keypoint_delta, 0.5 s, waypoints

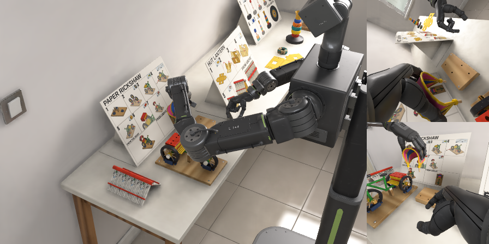R 207 1096 1483, -25 74 -62, -92 0 38, 18, tips 13 18 104, 13 61 105, 5 37 62, -8 34 56, -18 33 49. L -14 1021 1445, -27 95 15, -46 1 -89, 75, tips 13 9 104, 17 -78 105, 3 -79 105, -10 -77 102, -23 -71 92. Base. Camera 1984, 0 60 80, 100 0 0

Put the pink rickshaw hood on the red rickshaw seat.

R500500499495500502504500499t500500500i500500500m500500500r500500500l500500500 L476510413489492517486500485t499487503i500509501m500507500r500502500l500499500 B500500500
